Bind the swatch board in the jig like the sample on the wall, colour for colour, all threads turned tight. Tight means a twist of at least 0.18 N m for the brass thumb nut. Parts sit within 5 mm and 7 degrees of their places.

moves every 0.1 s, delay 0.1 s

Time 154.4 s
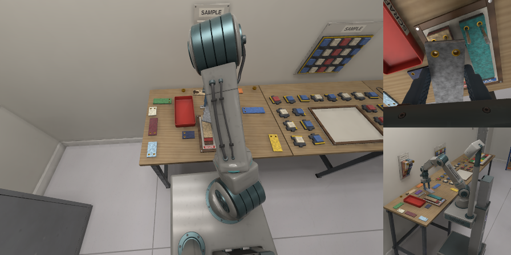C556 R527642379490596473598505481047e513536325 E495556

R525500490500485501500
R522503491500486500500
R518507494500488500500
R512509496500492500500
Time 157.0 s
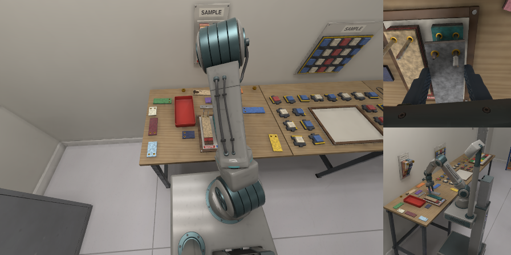C556 R539657374496596472599507509047e517540332 E495556

R500519500506500495500
R500511500504500497512
R500505500
hold
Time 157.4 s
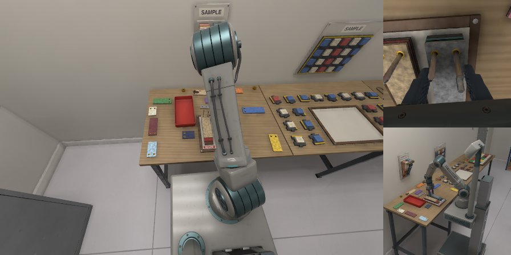C556 R539666374503598479600499509059e513542333 E495556

hold
hold
hold
R500492500
R500482501
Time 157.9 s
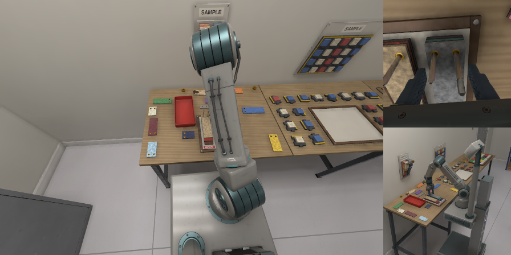C556 R539666374503598479600499509059e513542333 E495556

R502467505501496500500
R506457513502491500500
R512453526503483501500
R517457538504476502500
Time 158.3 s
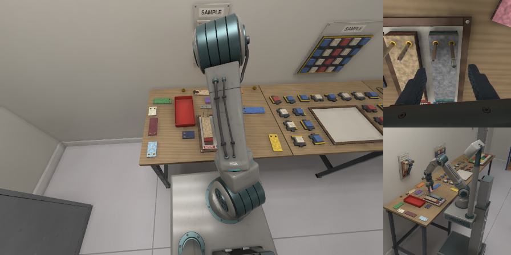C556 R542649380505598482598499522059e517535326 E495556

R521471549505471502500e514504509
R524484554506469503500e516512520
R523495556506469504500
R524499557506469504500
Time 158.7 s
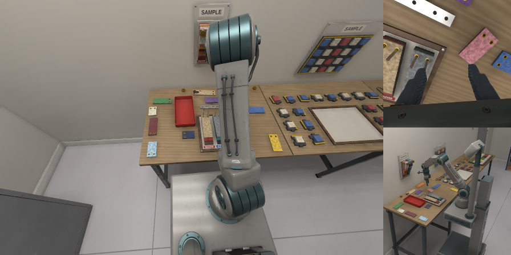C556 R551640402505600492579501561059e524539333 E495556

R523503556505468505500
R522507557505468505500
R523517556504468506500
R522527555504469506500
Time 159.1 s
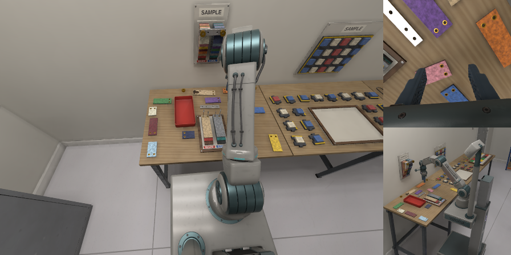C556 R559642422501600499549501587059e533548343 E495556

R520536550503471506500
R517539544502473506500
R512533533501479505500
R508524522501486504500
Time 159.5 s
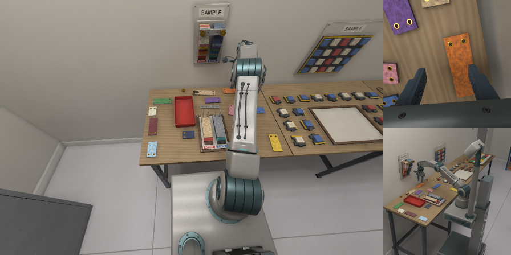C556 R568657443491600499507501600059e551581360 E495556

R503512511501492502500
hold
hold
hold
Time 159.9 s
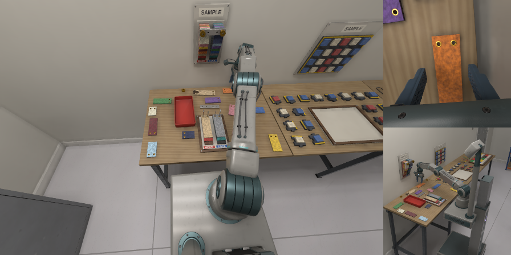C556 R569660446490599499500501600059e553589362 E495556

R500510500
R500519501
R499524501
R499522501
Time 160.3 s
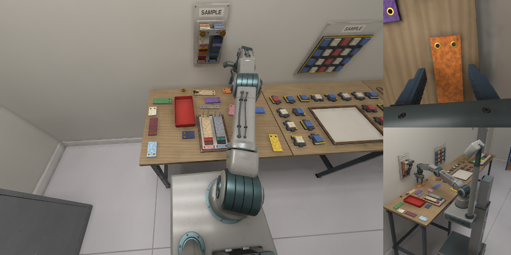C556 R569665446490599499500501600059e553591362 E495556

R499519500
R500514500
R501508500
R501504500
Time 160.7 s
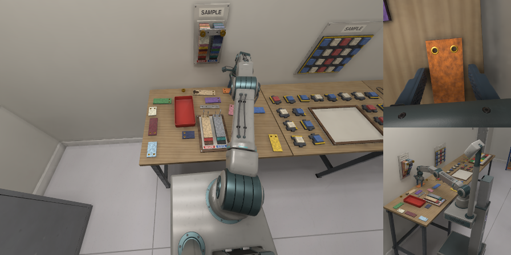C556 R568673446490599499500501600059e554596363 E495556

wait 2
R500499500500500500460
R500499500500500500460
R500500500500500500460
hold
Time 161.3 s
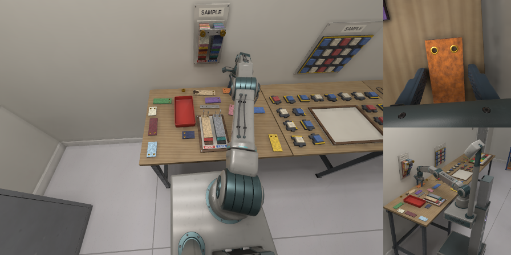C556 R569673446490599499500501600059e554596363 E495556

hold
R500500500500500500490
R500500500500500500490
R500500500500500500490
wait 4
R498495496500502500500
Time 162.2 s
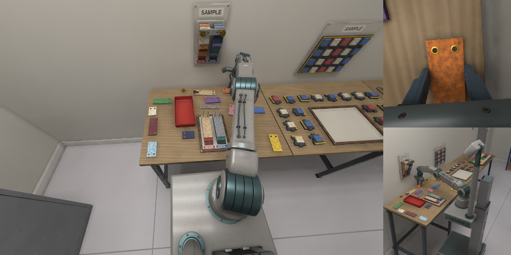C556 R568673447490599499500501600047e554596363 E495556

R495488492500505500500
R489476484500511500500
R484467477500515500500e480439484
R479460469500519500500e474432477
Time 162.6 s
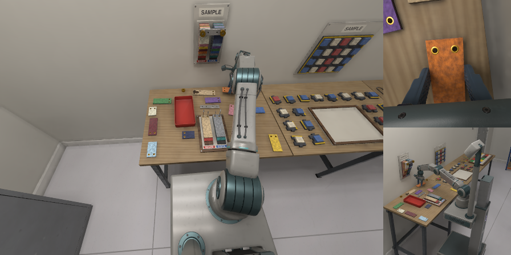C556 R565667442490599501511500599047e551585361 E495556

R477459463499522500500
R475460460498523500500
R475463459498523500500
R474472459498522500500
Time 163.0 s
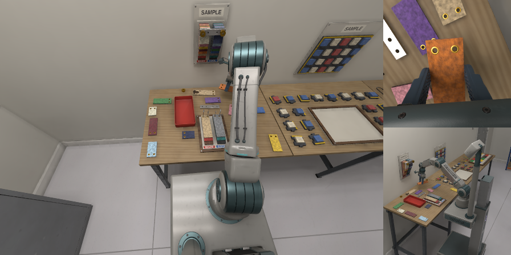C556 R554648425491599504545500589047e538552345 E495556

R475481459498522501500
R474491460497523501500
R474497460497523501500
R474500460497523500500
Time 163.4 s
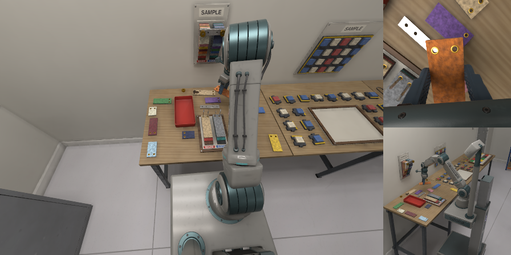C556 R545643410491600505569503573047e531540335 E495556

R475500460497522500500
R475500460497522501500
R474500460497523501500e483484472
R474500460497523501500e483485472
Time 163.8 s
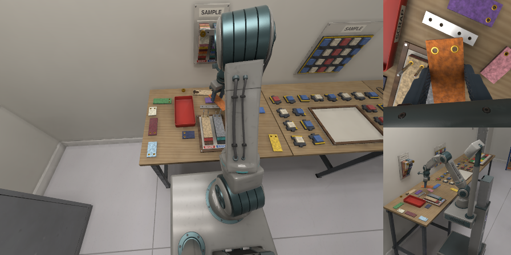C556 R533643391492600504590505542047e522530320 E495556

R475501461497522501500
R479503466497520501500
R483506473497518500500
R487509481498513500500
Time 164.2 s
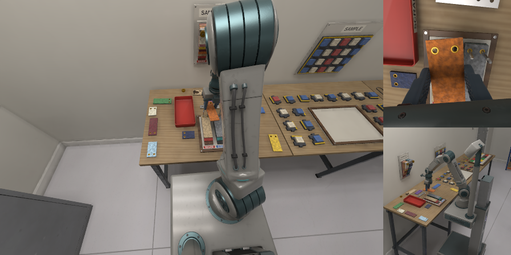C556 R525643378492600503598507517047e519526312 E495556

R492510488499508500500
R497508494
R499506499
R500505500
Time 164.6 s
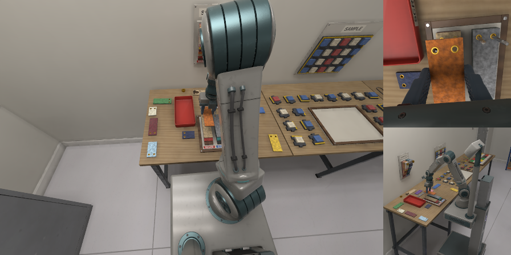C556 R522647373493600502600507507047e517526311 E495556

R500505500
R500505500
R500504500
R500503500
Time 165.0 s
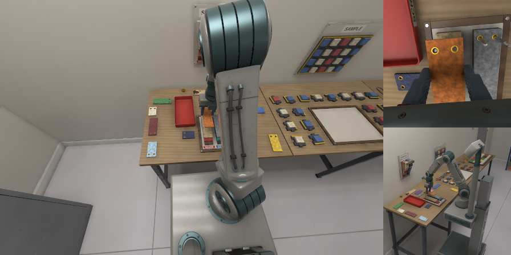C556 R522649373493600502600507507047e517527312 E495556

hold
hold
hold
R501503501
R502506502
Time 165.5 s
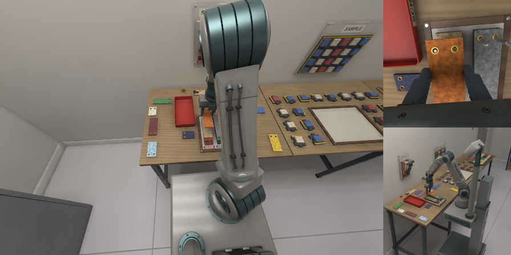C556 R522650374493600502600507507047e516527313 E495556

R501510502
R501513502
R501518501501501499500
R500521501503501498500
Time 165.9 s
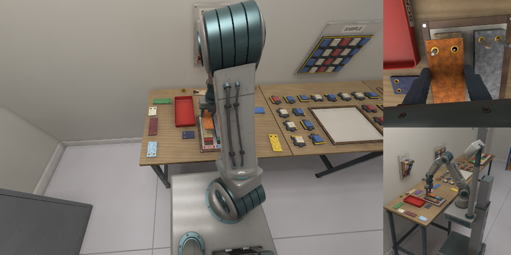C556 R522654373493600502599507507047e516528315 E495556

R500523501505500496500
R500521501505500495500
R500515500504500496500
R500509500503500498512
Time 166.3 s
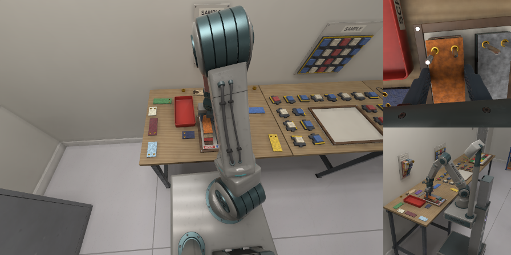C556 R522664373499600509600501507047e513532320 E495556

R500503500501500499500
hold
R499500500
hold
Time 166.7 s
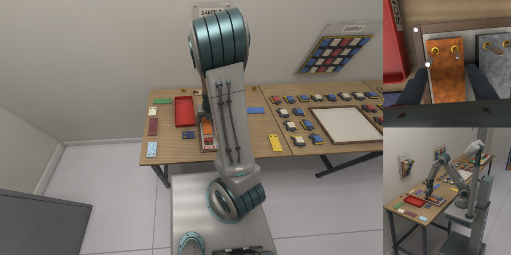C556 R522664373500599510600500507059e513532320 E495556

hold
R500493500
R501485500
R504472501500498500500
R509462503500494500500
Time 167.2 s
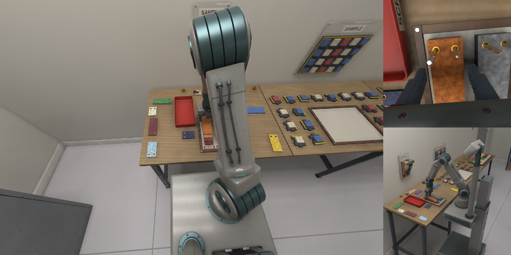C556 R522661373500600510600500507059e513531318 E495556

R519457507500487500500
R530460511500480500500
R541471516500475500500
R547482518500472500500e522501509
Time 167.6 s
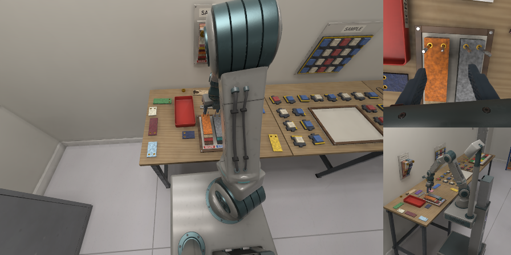C556 R531643377497599510596500529059e523524309 E495556

R550492519500471500500
R550498519500471500500
R550501519500471500500
R550501519501470500500
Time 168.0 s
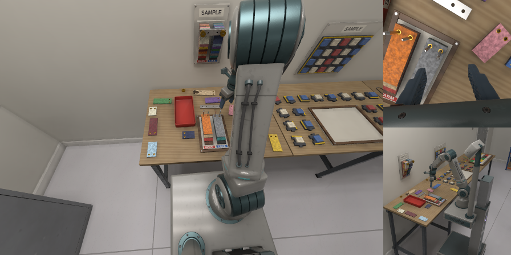C556 R549640384494600508579500561059e530526315 E495556

R550504519501470500500
R550509518500471499500
R550520519500471499500
R549530518501471500500
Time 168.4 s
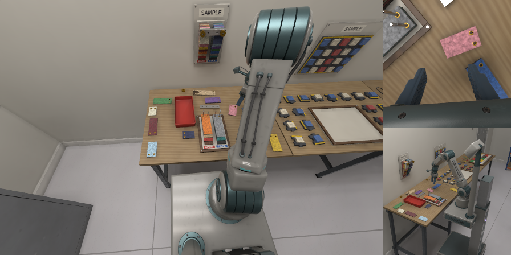C556 R570642392491599504547501588059e542533325 E495556

R546536517501472500500
R540535514500475500500e530533526
R527527510500481499500e520526519
R517517507501488499500e512516510
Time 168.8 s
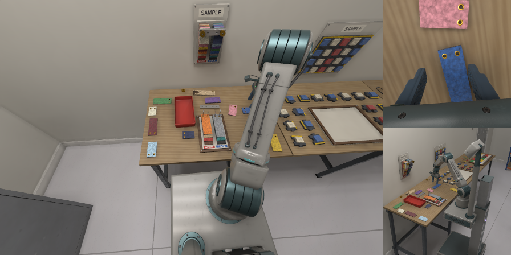C556 R591658399489599499505501600059e559549339 E495556

R507507503
hold
R499500500500500500500
hold
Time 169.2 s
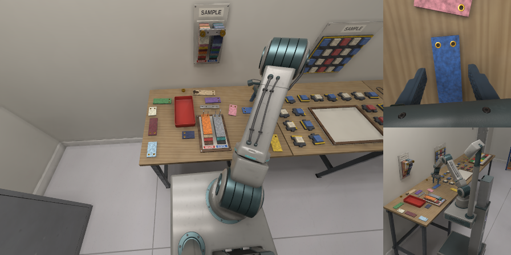C556 R594660400490599499498500600059e560551340 E495556

hold
R500509500
R500518500
R501524500
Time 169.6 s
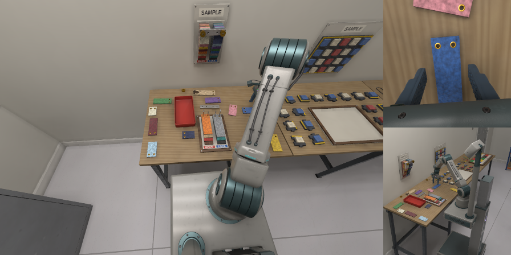C556 R594663401490599499497501600059e561551341 E495556

R500522500
R500518500
R500513500
R501508500
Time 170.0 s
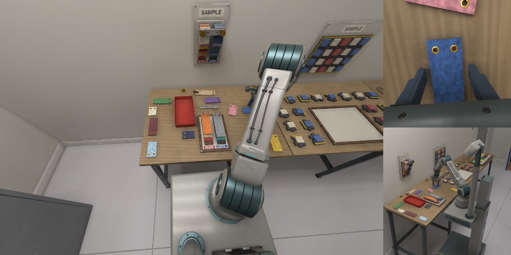C556 R594671400489599499497501600059e562556344 E495556

R500504500
hold
R500500500
R500500500500500500460
R500500500500500500460
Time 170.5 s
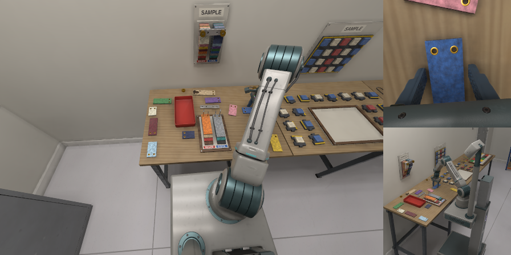C556 R594673401490599499498501600059e563557345 E495556

R500500500500500500460
R500500500500500500490
R500500499500500500490
R500500499500500500490
hold
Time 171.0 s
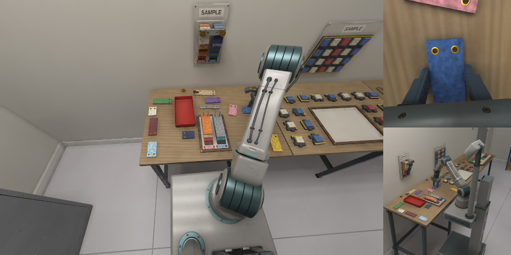C556 R594673400489599499498501600047e563557344 E495556

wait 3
R496494499500504500500
R490487496500508500500
R481475491500516500500
R472465487499524500500
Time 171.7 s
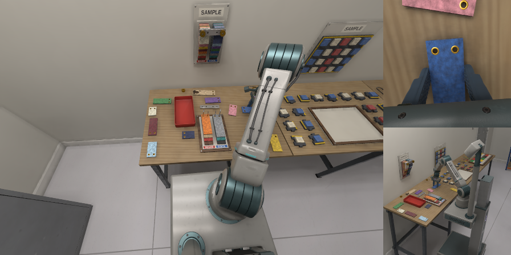C556 R591669399489599500506500600047e559552342 E495556

R464458484499530500500
R458457481498532500500e458463472
R455459479498533500500e457466469
R454463479497534501500e461470466
